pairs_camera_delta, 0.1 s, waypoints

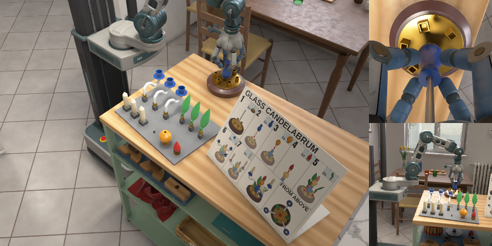R 184 -251 1511, 0 69 72, 98 -15 15, 41, tips 0 -31 157, 29 0 157, 0 29 157, -29 0 157. Base. Camera 1042, 0 -69 -72

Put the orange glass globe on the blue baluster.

position x=+0 y=+0 z=+0 rotation rx=+0.2 ry=+0.0 rz=-0.2 grip=+5 thumb thumb_x=+0 thumb_y=-2 thumb_z=+0 index index_x=+2 index_y=+0 index_z=+1 middle middle_x=+0 middle_y=+2 middle_z=+0 ring ring_x=-2 ring_y=+0 ring_z=+1 | base forward=+0 left=+0 turn_left=+0.0
